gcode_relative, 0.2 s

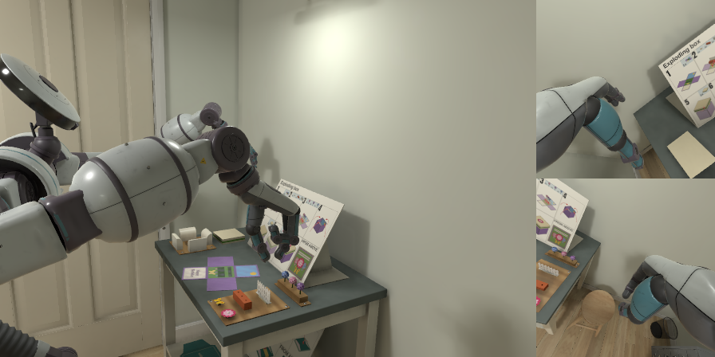R 639 -534 1078, 0 0 -100, 100 0 0, 1, tips 23 43 151, 24 73 152, 9 54 88. L 834 370 1098, 0 0 -100, -100 0 0, 119, tips 22 14 152, 30 -130 154, 6 -130 154. Base. Camera 351 -1244 1400, 35 91 -21, 93 -36 2

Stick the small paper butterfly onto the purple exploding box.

T1 G91 G1 X-0.2 Y2.0 Z-3.0 A0.0 B0.0 C0.0 S13.6
T1 M100 (thumb) -1.8 -11.2 2.7
T1 M100 (index) -1.7 9.2 3.2
T1 M100 (middle) 0.1 0.1 3.8
